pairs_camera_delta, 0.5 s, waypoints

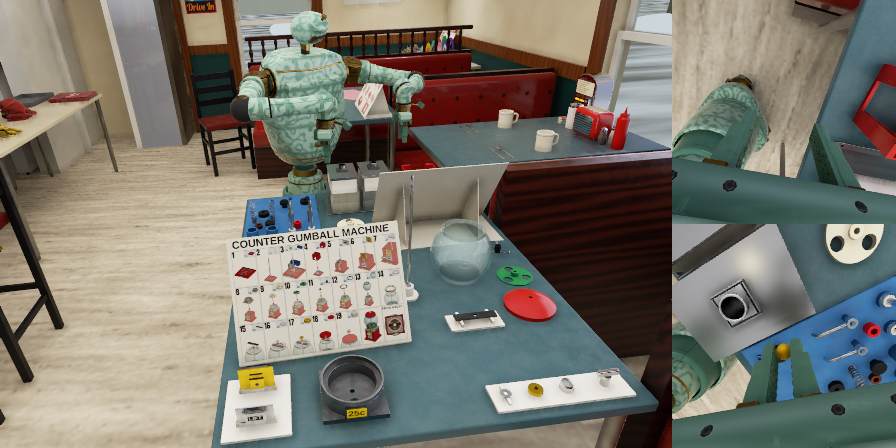R -32 -246 1714, 4 89 46, -14 46 -88, 14. L 293 -380 1994, 5 88 47, 12 46 -88, 56. Base. Camera 778, -4 -89 -46

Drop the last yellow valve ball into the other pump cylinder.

R: position x=+52 y=-5 z=+40 rotation rx=+0.1 ry=+0.2 rz=-0.4 grip=-14 | L: position x=+0 y=+0 z=+0 | base forward=+0 left=+0 turn_left=+0.0
